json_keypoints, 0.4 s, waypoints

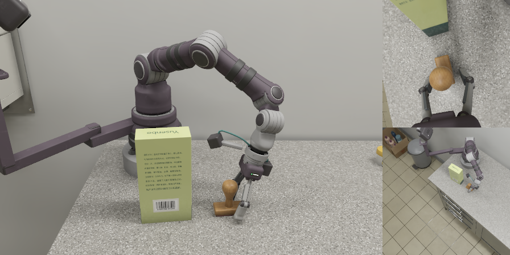R 271 -10 20, -18 -23 -96, -79 61 0, 56. Camera 622 -473 449, -66 63 -41, 70 72 0
{"arm": {"points": [292.5, 18.2, 134.9, 300.6, -32.8, 20.2, 240.5, 13.8, 20.4]}}

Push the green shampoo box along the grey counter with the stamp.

{"arm": {"points": [303.2, 31.0, 177.7, 320.4, -27.8, 63.0, 241.3, 33.6, 63.4]}}
